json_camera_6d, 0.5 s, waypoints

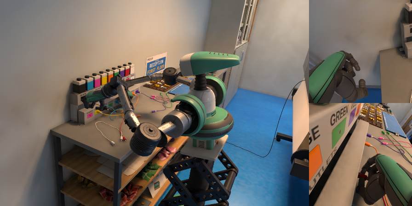R -232 -11 1831, -32 77 55, 58 -30 76, 0, tips 16 40 103, 18 61 107, 6 45 63, -10 43 55, -22 42 51. L -308 31 1222, -25 79 57, 96 27 5, 13, tips 17 -27 107, 17 -67 108, 6 -44 74, -10 -40 66, -21 -39 60. Base. Camera 756, 9 -92 -39
{"right": {"position": [-0.232, -0.011, 1.831], "rotation": [-0.748, -0.564, 0.350, 0.579, -0.297, 0.760], "gripper": 0.000, "thumb": [0.016, 0.040, 0.103], "index": [0.018, 0.061, 0.107], "middle": [0.006, 0.045, 0.063], "ring": [-0.010, 0.043, 0.055], "little": [-0.022, 0.042, 0.051]}, "left": {"position": [-0.308, 0.031, 1.222], "rotation": [0.112, -0.558, 0.822, 0.962, 0.267, 0.050], "gripper": 0.013, "thumb": [0.017, -0.027, 0.107], "index": [0.017, -0.067, 0.108], "middle": [0.006, -0.044, 0.074], "ring": [-0.010, -0.040, 0.066], "little": [-0.021, -0.039, 0.060]}, "base": [0.000, 0.000, 0.000]}

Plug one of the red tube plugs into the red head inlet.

{"right": {"position": [-0.227, -0.011, 1.829], "rotation": [-0.789, -0.542, 0.291, 0.515, -0.324, 0.794], "gripper": 0.000, "thumb": [0.022, 0.062, 0.088], "index": [0.024, 0.034, 0.088], "middle": [0.006, 0.045, 0.063], "ring": [-0.010, 0.043, 0.056], "little": [-0.021, 0.042, 0.051]}, "left": {"position": [-0.310, 0.032, 1.223], "rotation": [0.111, -0.558, 0.822, 0.963, 0.265, 0.049], "gripper": 0.013, "thumb": [0.017, -0.027, 0.106], "index": [0.017, -0.067, 0.107], "middle": [0.006, -0.044, 0.074], "ring": [-0.010, -0.040, 0.065], "little": [-0.021, -0.039, 0.059]}, "base": [0.000, 0.000, 0.001]}
